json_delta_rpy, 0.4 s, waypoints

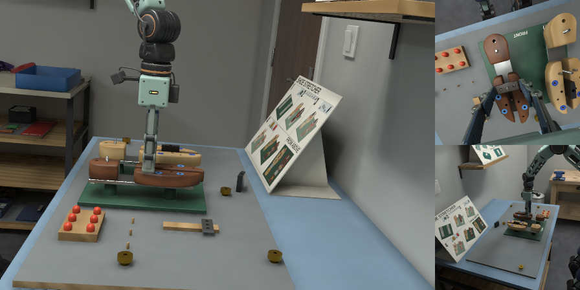R 506 -93 911, 0 0 -100, -1 100 0, 63. Base. Camera 544 -1156 1229, 10 96 -25, 99 -7 10

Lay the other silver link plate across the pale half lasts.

{"arm": {"position": {"x": 4.4, "y": -4.1, "z": 21.9}, "rotation": {"roll": 0.0, "pitch": 0.0, "yaw": 5.7}}, "base": {"forward": 0.0, "left": 0.2, "turn_left": 0.0}}
